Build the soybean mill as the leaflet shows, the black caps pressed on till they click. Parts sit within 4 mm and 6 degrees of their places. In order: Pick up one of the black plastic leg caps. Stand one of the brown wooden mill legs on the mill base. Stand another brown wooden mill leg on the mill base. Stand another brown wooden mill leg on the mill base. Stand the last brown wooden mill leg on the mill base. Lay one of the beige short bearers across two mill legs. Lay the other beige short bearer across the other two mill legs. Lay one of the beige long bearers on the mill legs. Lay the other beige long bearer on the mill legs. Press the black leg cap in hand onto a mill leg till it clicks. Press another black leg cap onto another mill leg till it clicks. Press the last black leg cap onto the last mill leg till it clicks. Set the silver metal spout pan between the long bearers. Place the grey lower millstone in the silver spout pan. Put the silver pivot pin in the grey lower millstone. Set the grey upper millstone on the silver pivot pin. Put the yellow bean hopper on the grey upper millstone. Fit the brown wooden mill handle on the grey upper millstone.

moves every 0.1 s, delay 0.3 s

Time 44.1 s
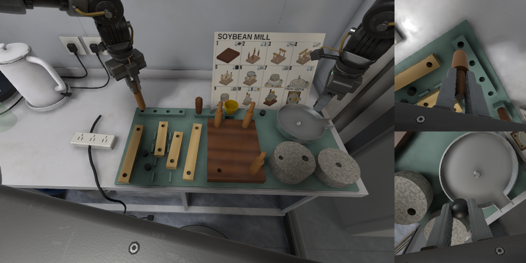C555 R596606351500600500552500585022e617515296 L448610372501600501572499570013e404520335 E512555

L545499460e527494506
L545499461500500500500e531496507
L545499460e535497507
L545498460
L545498460
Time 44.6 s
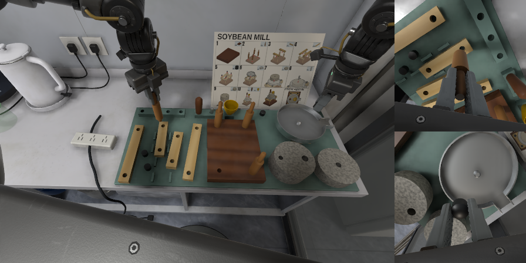C555 R596606351500600500552500585022e617515296 L470609353500600501572499570013e416516338 E512555

L544498460
L544499460
L544499461e549496498
L544498461e551495494
L545498461e552496492
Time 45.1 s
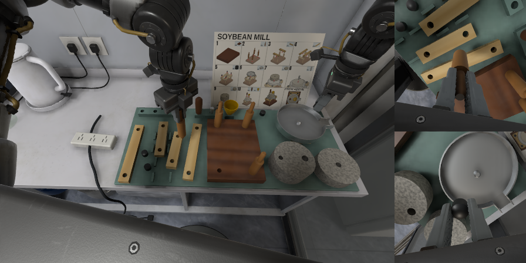C555 R595606351500600500552500585022e617515296 L491608335500600501572499570013e437515340 E512555

L543501462e551500490
L539505465e549504489
L527512475e536510493
L514517488e521513498
L504513496
